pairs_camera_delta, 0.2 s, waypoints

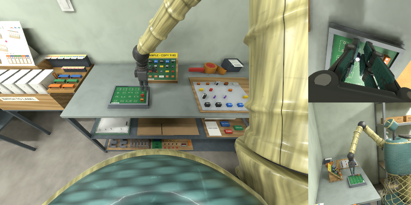R -65 -100 722, 1 66 76, 0 76 -66, 12. Base. Camera 554, 0 -65 -76

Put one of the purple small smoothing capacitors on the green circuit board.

position x=+1 y=+7 z=+8 rotation rx=+0.2 ry=+0.0 rz=+0.0 grip=-12 | base forward=+0 left=+0 turn_left=+0.0
